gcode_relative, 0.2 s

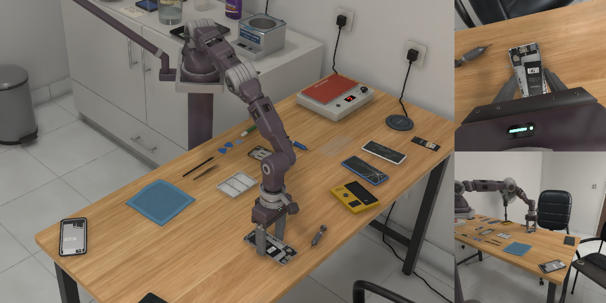R 634 202 14, 4 4 -100, 74 -67 0, 68. Camera 1795 29 1150, -81 3 -58, 2 100 3

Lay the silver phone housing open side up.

G91 G1 X0.0 Y0.2 Z6.8 A0.0 B0.0 C0.0 S62.0
